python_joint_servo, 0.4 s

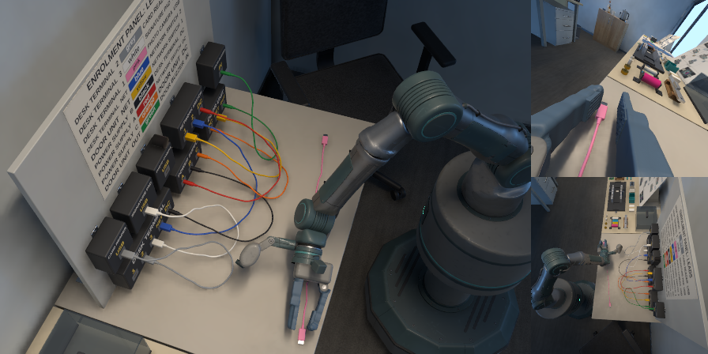R joints -48 41 110 106 58 20, 295 604 47, -31 89 -35, 92 37 14, 27. Torso joints 23. Base. Camera 117 1003 1254, 30 -48 -82, -86 -52 -1
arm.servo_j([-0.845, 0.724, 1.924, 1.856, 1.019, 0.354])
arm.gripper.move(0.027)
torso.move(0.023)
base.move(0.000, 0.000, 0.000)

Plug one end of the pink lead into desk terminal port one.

arm.servo_j([-0.851, 0.755, 1.941, 1.878, 1.035, 0.303])
arm.gripper.move(0.020)
